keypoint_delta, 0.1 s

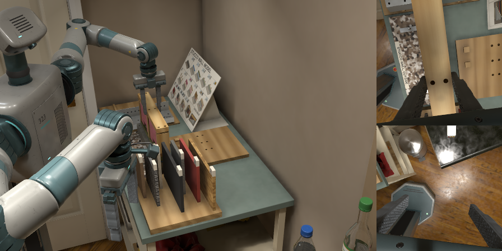R -184 766 869, 0 100 0, -19 0 -98, 128. L -188 929 1724, 0 100 0, 95 0 31, 50. Base. Camera 1146, -2 51 86, 100 4 0

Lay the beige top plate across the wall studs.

L501507500489499497509499503 B500500500
